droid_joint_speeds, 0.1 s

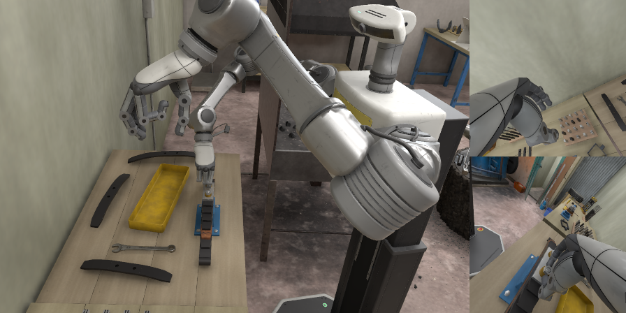R joints 54 80 -83 108 -62 38 112, 461 -258 147, -1 -2 -100, 11 99 -2, 9, tips 17 33 122, 18 69 124, 7 46 80, -11 44 72. L joints 96 70 -51 111 85 -97 62, 620 233 624, 0 0 -100, -100 0 0, 49, tips 13 -18 134, 25 -83 135, 6 -83 135, -11 -44 71. Torso joints 814. Base. Camera 624 850 939, -19 -83 -52, -98 19 5

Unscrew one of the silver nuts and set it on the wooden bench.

[0.20, 0.05, -0.26, 0.10, -0.33, -0.28, 0.64, 0.97, 0.003, 0.016, 0.001, 0.000, 0.000, 0.000, 0.000, 0.000, 0.000, 0.000, 0.000, 0.000, 0.01, -0.02, -0.01, -0.02, -0.01, -0.01, 0.00, 0.53, 0.000, 0.000, 0.000, 0.000, 0.000, 0.000, 0.000, 0.000, 0.000, 0.000, 0.000, 0.000, -0.002, 0.000, 0.000, 0.00]
